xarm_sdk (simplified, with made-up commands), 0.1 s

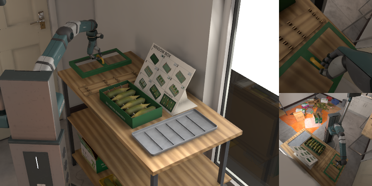R 702 -217 965, 34 -50 -80, -45 66 -60, 8, tips 15 34 124, 23 56 125, 7 56 125. Base. Camera -1685 -633 2199, 84 5 -54, 6 -100 0
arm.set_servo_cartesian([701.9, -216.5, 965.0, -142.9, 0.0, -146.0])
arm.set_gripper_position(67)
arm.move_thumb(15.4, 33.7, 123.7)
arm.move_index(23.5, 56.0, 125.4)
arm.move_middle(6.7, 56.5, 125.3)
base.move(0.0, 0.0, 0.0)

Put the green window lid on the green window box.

arm.set_servo_cartesian([683.1, -224.8, 1005.8, -142.9, 0.0, -148.5])
arm.set_gripper_position(0)
arm.move_thumb(16.2, 44.2, 120.3)
arm.move_index(22.4, 50.3, 123.5)
arm.move_middle(5.7, 52.2, 122.8)
